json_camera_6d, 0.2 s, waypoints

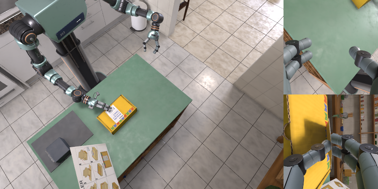R -230 103 1201, 92 39 7, 17 -24 -95, 0, tips 0 -6 145, 12 6 146, -12 6 146. L 63 -336 1314, -21 90 37, -95 -10 -31, 59, tips 0 39 146, 12 -38 146, -12 -38 147. Base. Camera 1251, -1 -41 -91
{"right": {"position": [-0.230, 0.103, 1.201], "rotation": [0.359, -0.886, 0.292, 0.173, -0.244, -0.954], "gripper": 0.000, "thumb": [0.000, -0.006, 0.145], "index": [0.012, 0.006, 0.146], "middle": [-0.012, 0.006, 0.146]}, "left": {"position": [0.063, -0.336, 1.314], "rotation": [0.240, 0.419, -0.876, -0.947, -0.097, -0.306], "gripper": 0.059, "thumb": [0.000, 0.039, 0.146], "index": [0.012, -0.038, 0.146], "middle": [-0.012, -0.038, 0.147]}, "base": [0.000, 0.000, 0.000]}

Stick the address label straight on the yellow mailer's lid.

{"right": {"position": [-0.231, 0.102, 1.205], "rotation": [0.368, -0.896, 0.248, 0.249, -0.162, -0.955], "gripper": 0.000, "thumb": [0.000, 0.004, 0.140], "index": [0.012, -0.003, 0.141], "middle": [-0.012, -0.004, 0.141]}, "left": {"position": [0.063, -0.337, 1.314], "rotation": [0.241, 0.419, -0.876, -0.947, -0.097, -0.306], "gripper": 0.059, "thumb": [0.000, 0.038, 0.146], "index": [0.012, -0.038, 0.146], "middle": [-0.012, -0.037, 0.147]}, "base": [0.000, 0.000, 0.000]}
